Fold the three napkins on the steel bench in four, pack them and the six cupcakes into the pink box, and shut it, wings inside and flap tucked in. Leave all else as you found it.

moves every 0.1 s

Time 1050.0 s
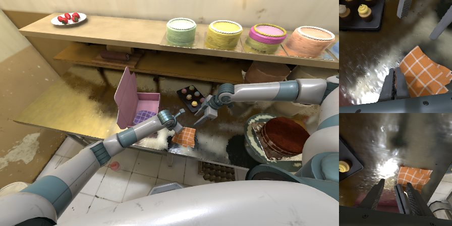C555 R542664354466594506483500402060e638569319 L521688353536588530564500424006e424632289 E488554

L502500496500500500495
hold
L501500497
hold
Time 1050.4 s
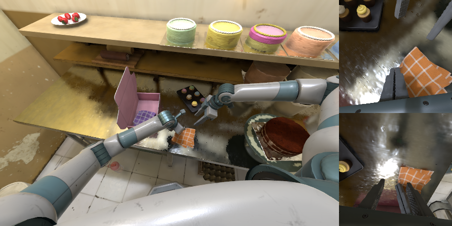C555 R542664354466594506483500402060e638569319 L522688353536588530565500424002e424633288 E488554

hold
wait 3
L499496498
L498492498
L497488498
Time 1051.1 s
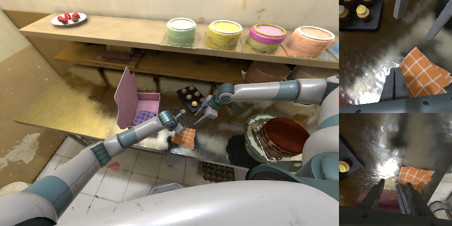C555 R542664354466594506483500402060e638569319 L522687352536588530565500424002e424633288 E488554

L497485498
L497484496
L497483495
L497482494
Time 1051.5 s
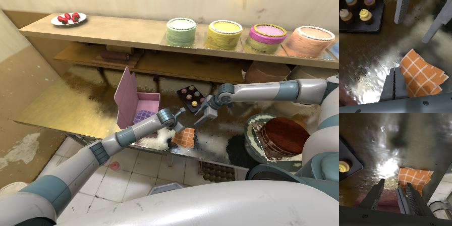C555 R542664353466594506483500402060e638569319 L521682351536588530565500424002e423632289 E488554

L496481493
L496482493
L496483492
L497486493
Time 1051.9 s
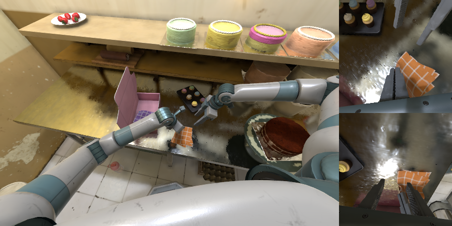C555 R542664354466594506483500402060e638569319 L520677349536588530565500424002e421631290 E488554

L497489494
L498493496
hold
hold
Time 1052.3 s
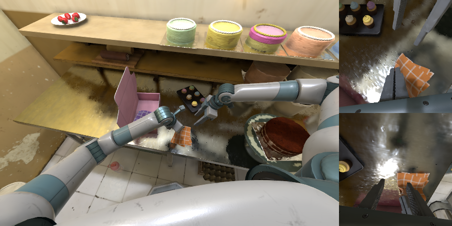C555 R542664354466594506483500402060e638569319 L519674348536588530565500424002e420630290 E488554

hold
R499500497501500502500 L499498499
R498502496501500505497 L499497498
R498504494501500507500 L498495498
R497505493502500509500 L498494497
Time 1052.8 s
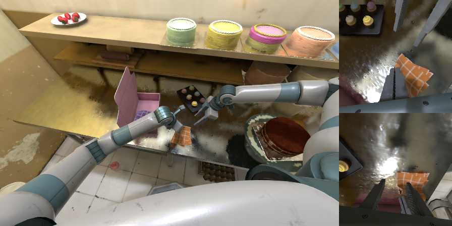C555 R542665353462592506483500402057e639569317 L519673348536588530564500424002e420630290 E488554

R497506492502500510500 L498494498
R497506492502500511497 L498494498
R496506492502500511500 L498493498
R496505492502500511500 L498493498
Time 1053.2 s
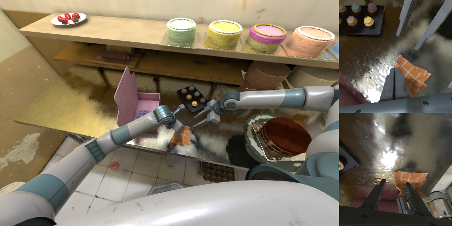C555 R541668351451587508483500402054e643571312 L519671347536588530565500424002e420630291 E488554

R495506492502500510500 L499494498
R493506493502500509500
R491506494502500508500
R489506495502500508500
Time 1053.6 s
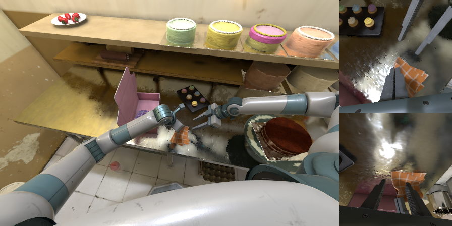C555 R539670349442581510483500401054e645573309 L518670347536588530565500424002e419629291 E488554

R487506494502500507500
R487506495501500507497
R488505495501500506500
R491503497
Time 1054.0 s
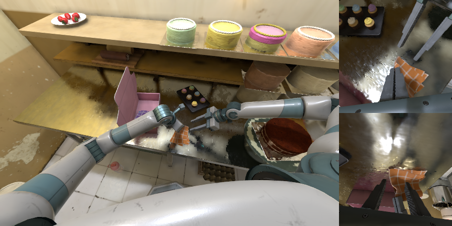C555 R536672347436576511483500401051e644576309 L519670347536588530565500424002e419629291 E488554

R494501497501500503500
hold
R498499498
hold
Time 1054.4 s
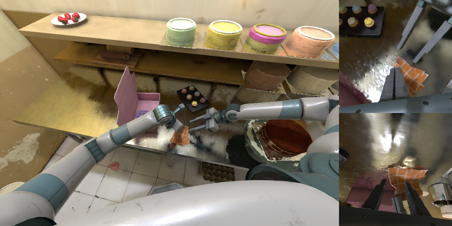C555 R534673347434574512483500401051e644577308 L519670347536588530565500424002e419629291 E488554

hold
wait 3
R498499498
hold
hold
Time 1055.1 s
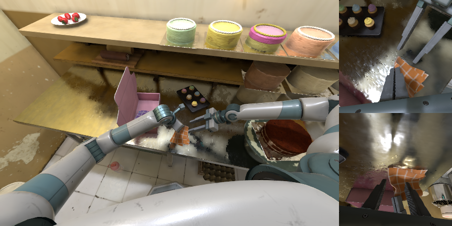C555 R534673347434574512483500401051e644577309 L519670347536588530565500424002e419629291 E488554

hold
R498499499500496501500
R496500500500491502500
R495500502500486504500
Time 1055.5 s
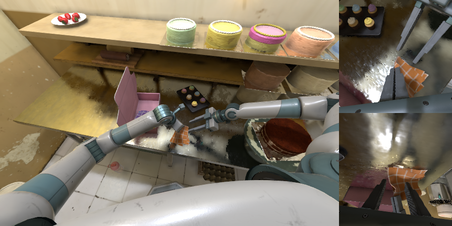C555 R534673347432573507489500401051e643577310 L519670347536588530565500424002e419629291 E488554

R494501503500484505500 L499499499
R493500504500481506500
R491500503500479507500
R490500503500480507500
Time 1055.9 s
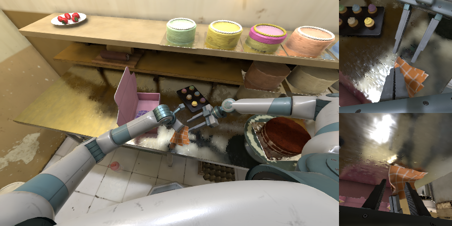C555 R532674349427568491511499401051e640581312 L518670347536588530565500424002e419629291 E488554

R489500503500482506500
R489501502500487504500
R489503501500492503500
R488505499
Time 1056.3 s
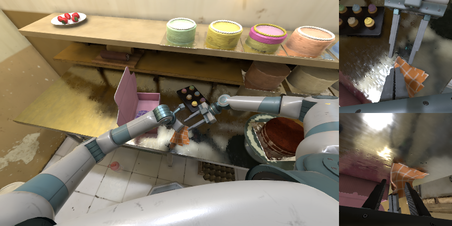C555 R528675349426564480525500403051e634587315 L519670347536588530565500424002e419629291 E488554

R486509497
R483511496
R482514495
R482515494
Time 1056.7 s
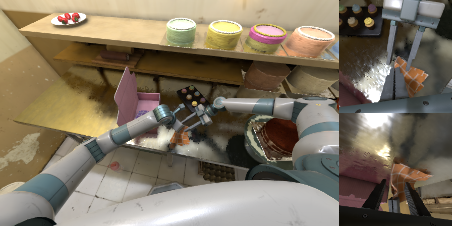C555 R523679348426564480526500403051e631591317 L519670347536588530565500424002e419629291 E488554

R483514494
R485512494
R488510495
R492506496
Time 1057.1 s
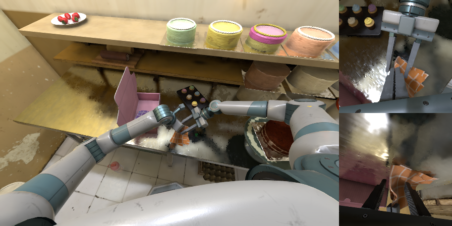C555 R518683347426564480526500403051e627595318 L519670347536588530565500424002e420629291 E488554

hold
hold
hold
R499499499500500500491
hold
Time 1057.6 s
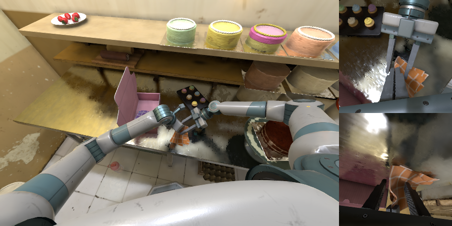C555 R518684347426564480525500403043e627596318 L519670347536588530565500424002e420629291 E488554

hold
hold
R499499499501500500491
R499500499
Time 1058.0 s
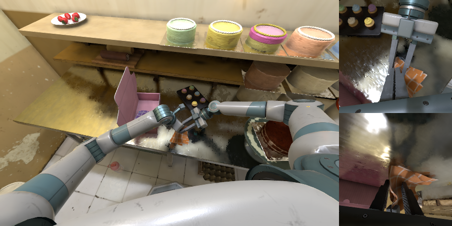C555 R518684347426564480525500403033e627596318 L519670347536588530565500424002e420629291 E488554

R498500499500500500490
hold
hold
hold
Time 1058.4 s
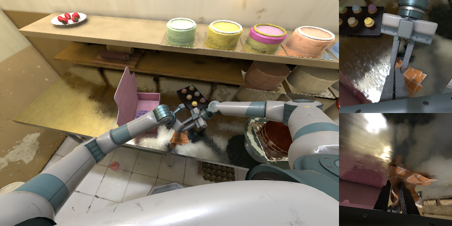C555 R517684347426564480526500403023e626596318 L519670347536588530565500424002e420629291 E488554

R499499499501500500490
R499499499501500500490
R499499499500500499503
hold
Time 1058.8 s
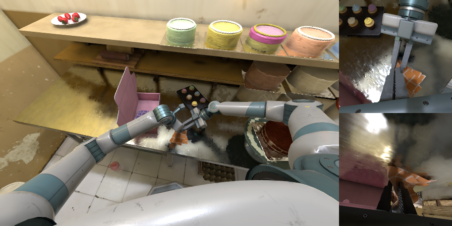C555 R517684347426564480525500403016e626596318 L519670347536588530565500424002e420629291 E488554

R499499499500500500492
hold
hold
hold
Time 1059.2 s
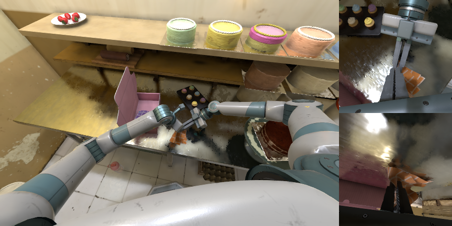C555 R517684347426564480525500403007e626596318 L519670347536588530565500424002e420629291 E488554

R499499499500500500495
hold
hold
hold
